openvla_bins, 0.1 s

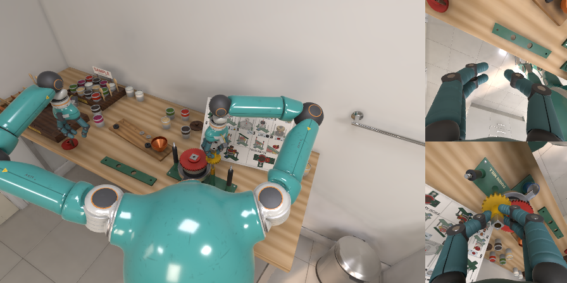R 7 43 928, -7 68 73, -91 25 -33, 10, tips 0 -15 145, 12 12 146, -12 14 147. L -536 -30 933, -3 70 72, 100 9 -5, 27, tips 0 23 145, 12 -21 147, -12 -21 146. Base. Camera 926, 3 -70 -71

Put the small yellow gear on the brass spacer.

128 133 133 128 128 128 0 128 128 128 128 128 128 128 128 128 128 128 128 128 128 128 55 128 128 128 128 128 128 128 128 128 128 128 128
